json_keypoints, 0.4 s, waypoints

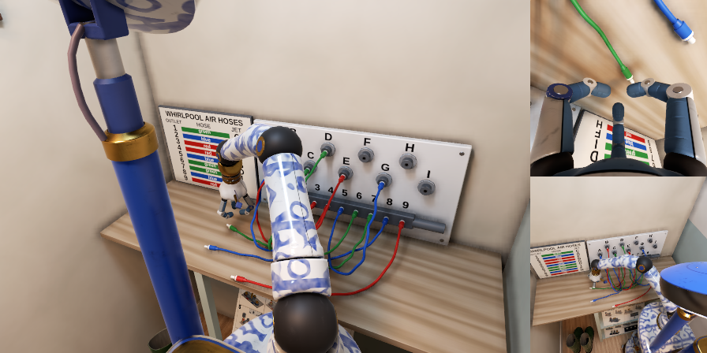R 475 442 960, 12 11 -99, -26 96 8, 26, tips 0 -21 133, 18 11 133, -19 10 133. Base. Camera -292 -166 1655, 73 46 -50, 49 -87 -7
{"arm": {"points": [461.1, 428.5, 1078.3, 481.0, 419.9, 958.1, 469.1, 464.4, 961.8], "thumb": [0.0, -20.8, 132.9], "index": [18.4, 10.5, 132.6], "middle": [-18.7, 10.3, 132.8]}, "base": [0.0, 0.0, 0.000]}

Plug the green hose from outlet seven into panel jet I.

{"arm": {"points": [455.2, 420.5, 998.0, 475.5, 412.2, 877.8, 461.7, 456.5, 881.4], "thumb": [0.0, -20.7, 132.9], "index": [18.2, 10.6, 132.6], "middle": [-18.8, 10.6, 132.7]}, "base": [0.0, 0.1, 0.000]}
